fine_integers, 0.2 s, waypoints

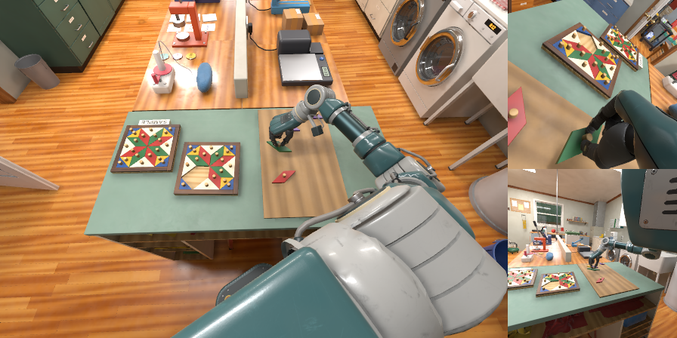R 456 -362 69, -1 -1 -100, 50 86 -1, 2, tips 15 33 124, 16 56 126, 7 44 69, -10 41 61, -22 40 55. Base. Head -32 60. Camera 109 -41 695, 42 -26 -87, -52 -85 0
45587,-36189,6868,-8163,-30250,142,215,1496,3315,12391,1638,5644,12594,664,4417,6864,-998,4075,6123,-2177,4023,5540,0,0,0,-5508,10521

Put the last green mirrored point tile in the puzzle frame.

45990,-33541,6889,-10145,-29712,162,0,1599,3749,12270,1696,5226,12474,660,4411,6916,-1004,4092,6097,-2150,4029,5544,13,7,5,-5506,10520
